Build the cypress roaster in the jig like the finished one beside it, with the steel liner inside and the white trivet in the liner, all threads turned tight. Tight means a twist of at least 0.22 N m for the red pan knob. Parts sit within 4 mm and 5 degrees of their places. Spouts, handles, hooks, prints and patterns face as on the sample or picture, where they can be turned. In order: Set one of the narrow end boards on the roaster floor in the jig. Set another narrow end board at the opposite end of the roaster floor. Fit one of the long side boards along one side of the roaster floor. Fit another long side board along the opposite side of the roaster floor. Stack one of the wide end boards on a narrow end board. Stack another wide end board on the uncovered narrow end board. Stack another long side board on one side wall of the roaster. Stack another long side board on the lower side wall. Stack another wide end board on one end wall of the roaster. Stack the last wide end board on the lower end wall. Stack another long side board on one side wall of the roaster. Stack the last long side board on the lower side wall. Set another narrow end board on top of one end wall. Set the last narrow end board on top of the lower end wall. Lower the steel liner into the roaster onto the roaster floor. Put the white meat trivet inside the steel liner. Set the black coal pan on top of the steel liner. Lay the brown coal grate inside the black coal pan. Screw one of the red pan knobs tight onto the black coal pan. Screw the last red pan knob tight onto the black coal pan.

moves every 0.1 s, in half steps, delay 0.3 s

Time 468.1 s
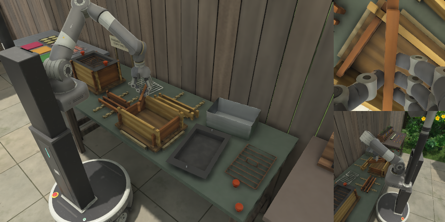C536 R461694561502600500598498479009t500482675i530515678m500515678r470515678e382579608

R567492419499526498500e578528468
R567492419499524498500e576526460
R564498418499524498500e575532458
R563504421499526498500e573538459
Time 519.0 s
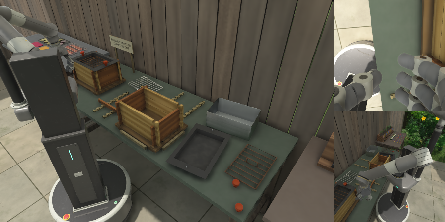C536 R305687635505600505572493569021t500477676i530521678m500521678r470521678e272567553

B500500562
R503498501 B500500557
B500500551
R501500502 B500500544
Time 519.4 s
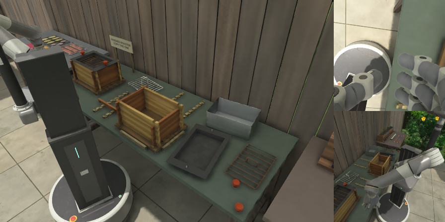C536 R283687626504600506556493583021t500477676i530521678m500521678r470521678e268567538

B500500538
B500500531
B500500524
B500500516
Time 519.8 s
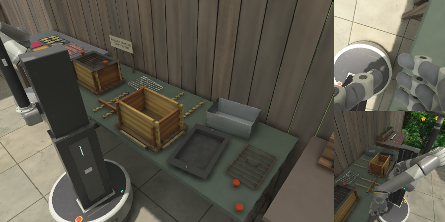C536 R270687617503600506544493590021t500477676i530521678m500521678r470521678e267567528

R503500501498502501500 B500500509
B498500503
R501500502 B493500500
B486500499
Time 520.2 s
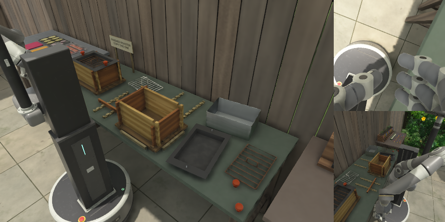C536 R266687613502600506540494592021t500477676i530521678m500521678r470521678e267567524

B478500499
B470500499
B463500500
B457500500
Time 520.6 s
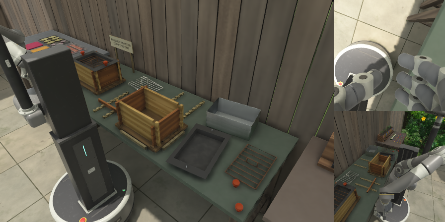C536 R270687609502600505540494592021t500477676i530521678m500521678r470521678e271567520

B451500500
B445500499
B440500499
B436500499
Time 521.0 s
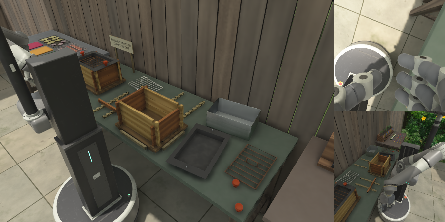C536 R285687594502600505540494592021t500477676i530521678m500521678r470521678e284567507

B433500500
B431500500
B430500499
B430500499
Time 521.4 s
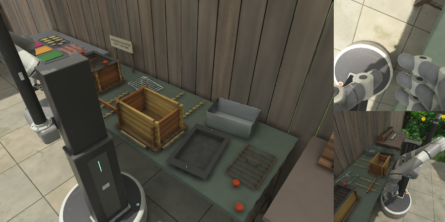C536 R302687576502600505540494591021t500477676i530521678m500521678r470521678e304567487

B431500499
B432500500
B434500500
B437500500
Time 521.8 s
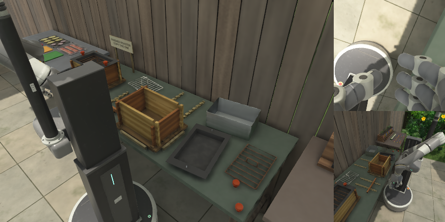C536 R324687554502600505540494591021t500477676i530521678m500521678r470521678e325567465

B441500499
B446500499
B452500499
B458500500
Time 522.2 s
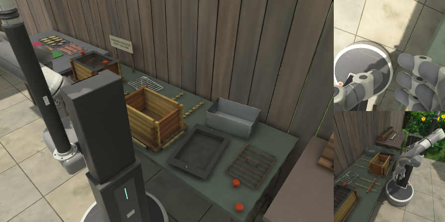C536 R344687534502600506540494591021t500477676i530521678m500521678r470521678e344567445

B465500500
B472500500
B480500500
B487500500
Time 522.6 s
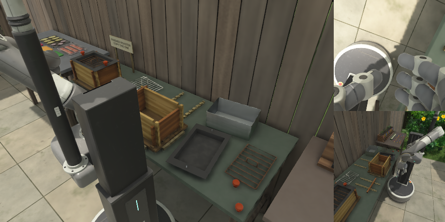C536 R358687519502600506540494591021t500477676i530521678m500521678r470521678e358567432

hold
B500500495
B503500485
B505500474
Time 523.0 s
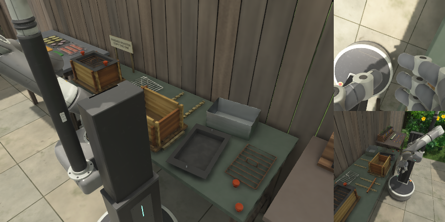C536 R361687516502600506541494591021t500477676i530521678m500521678r470521678e362567427

R503500501 B507500464
B508500455
R501500502 B509500447
B510500439
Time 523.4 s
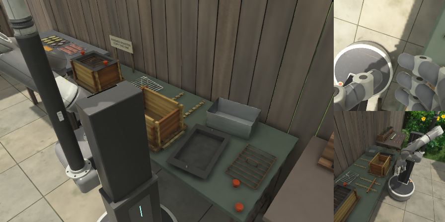C536 R366687522503600505547494588021t500477676i530521678m500521678r470521678e361567434

B511499433
R501500502 B512499428
B513499425
B514499422
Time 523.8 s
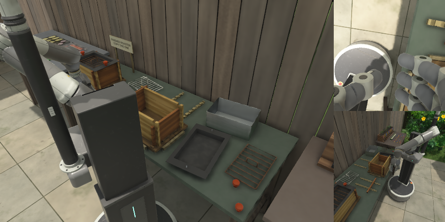C536 R382687537504600505562494578021t500477676i530521678m500521678r470521678e360567451

B514499421
B513499421
R502500499 B513499423
B513499427
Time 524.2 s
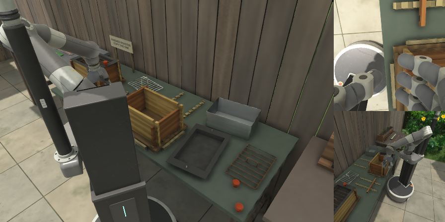C536 R405687551504600504579494561021t500477676i530521678m500521678r470521678e364567473

B512499432
B510499438
B509499445
B508499454
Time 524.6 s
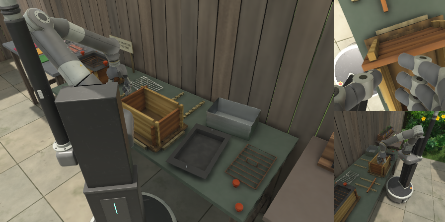C536 R430687559505600503591494542021t500477676i530521678m500521678r470521678e372567492

R498500501 B507500463
B505500472
B503500482
B501500492
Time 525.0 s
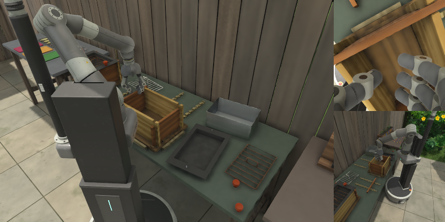C536 R448687562505600502596494527021t500477676i530521678m500521678r470521678e380567504

R497500499
hold
hold
hold
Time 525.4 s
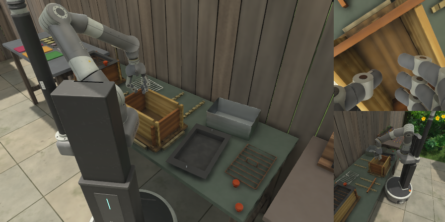C536 R450687562505600502597494525021t500477676i530521678m500521678r470521678e382567506

R485492510500494500500
R466484522500488500500
R443494538499486503500
R426512553499486503500
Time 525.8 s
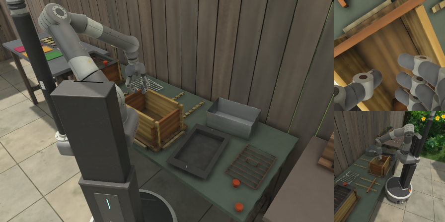C536 R449686562505600502596494527021t500477676i530521678m500521678r470521678e381567505

R418526559498486501500
R413530559500484500500
R414530557501484502500e470536515
R416530556500484504500e471536519
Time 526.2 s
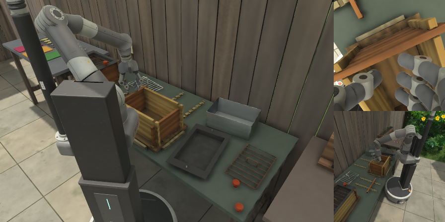C536 R434688573505600501593495537021t500477676i530521678m500521678r470521678e376570505

R415530558500482504500
R416530560501478502500
R415532558501476502500
R417534557500476504500
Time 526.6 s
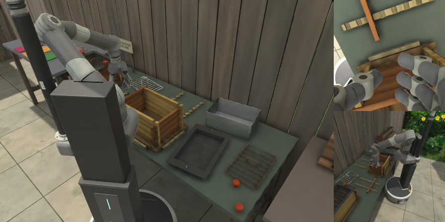C536 R412696587503600501586497551021t500477676i530521678m500521678r470521678e370578509

R424546554500474504500
R432562548500472504500e487552536
R446578539499480503500
R459592530501488502500
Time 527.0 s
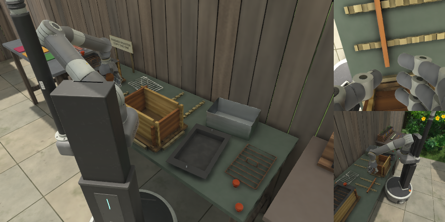C536 R395705599501600500575499567021t500477676i530521678m500521678r470521678e367587516

R476598519503492501500
R488596511503494501500
R494578505e496550522
R499554503501498502500e496538515
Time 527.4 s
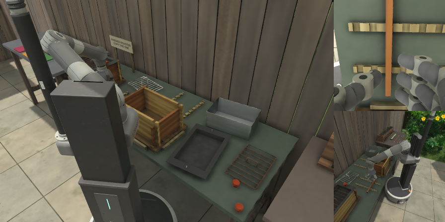C536 R386725605501600499568500573021t500477676i530521678m500521678r470521678e364602524

R503526501
hold
R502500499
hold
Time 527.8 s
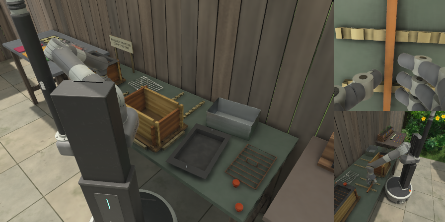C536 R386735605500600499567500574021t500477676i530521678m500521678r470521678e363610528

R500502500
R500514500
R500528500
R500534500
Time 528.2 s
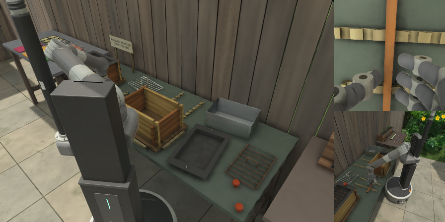C536 R386735605500600500567500574021t500477676i530521678m500521678r470521678e363610528

R502530499
R502518499
hold
hold
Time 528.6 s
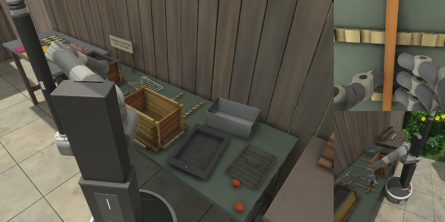C536 R386742605500600499567500574021t500477676i530521678m500521678r470521678e363614529

hold
Rt500505500i500495500m500495500r500494500
hold
Rt500505500i500495500m500495500r500494500
Rt500502500i500495500m500495500r500498500
Rt500500499i500499500m500495500
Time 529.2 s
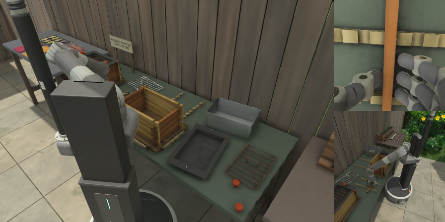C536 R386743605500600500567500574017t500479676i530519678m500519678r470518678e363614530

Rt500507498i500497499m500498499r500496499
Rt500518493i500493497m500494497r500490496
Rt500527487i500487494m500488494r500485494
Rt500528486i500486494m500486494r500484493
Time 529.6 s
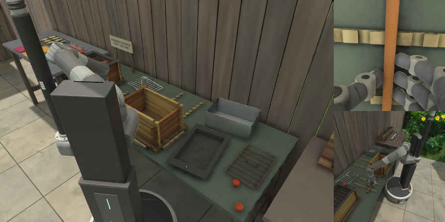C536 R386743605500600500567500574013t500479676i530516679m500515679r470516679e363614530

Ri500485494m500485494r500483493
hold
hold
R500480500
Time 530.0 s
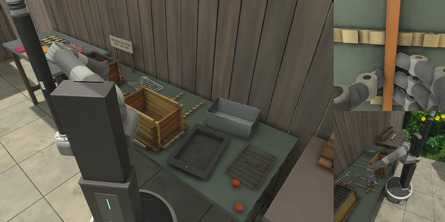C536 R386743605500600500567500574009t500483675i530515678m500515678r470515678e363614530

R500460500
R500440500500504500500
R502426499500508500500
R500410500500510500500e496452470
R501400497500512500500e497450468
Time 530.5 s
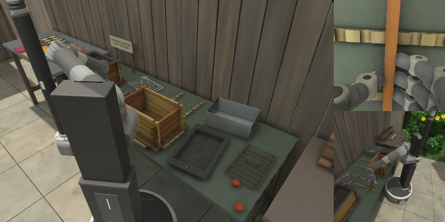C536 R386737605500600500567500574009t500483675i530515678m500515678r470515678e364609528

R504398496500512500500e504446469
R512398492499512498500e509446469
R521402485499514498500e511446468
R531408478500516500500e512446467
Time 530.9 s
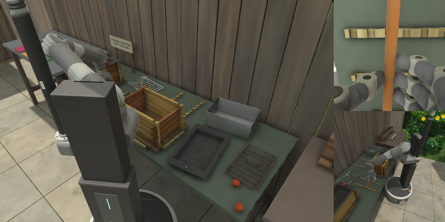C536 R386717605500600501573500568009t500483675i530515678m500515678r470515678e364597521

R542424468498522501500
R548440462497528499500
R554454460499532498500
R560466454499534498500
